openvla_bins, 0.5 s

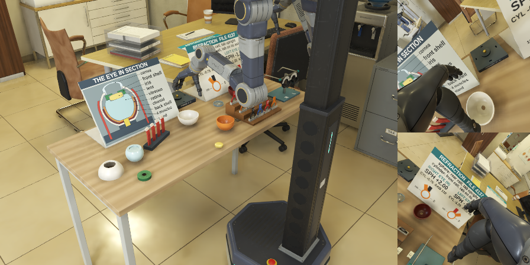R 345 -508 1848, 2 85 52, -76 -32 57, 96, tips 15 -12 123, 21 106 124, 4 106 125, -13 107 122, -28 104 102. L -44 -193 1713, 3 85 52, 76 32 -57, 96, tips 15 18 120, 21 -110 122, 4 -111 123, -13 -112 119, -27 -106 101. Base. Camera 891, -2 -85 -52

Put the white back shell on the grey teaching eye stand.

128 128 128 128 128 128 255 128 128 128 128 128 128 128 128 128 128 128 128 128 128 128 124 190 147 128 129 129 255 128 128 128 128 128 128 128 128 128 128 128 128 128 128 128 128 128 128
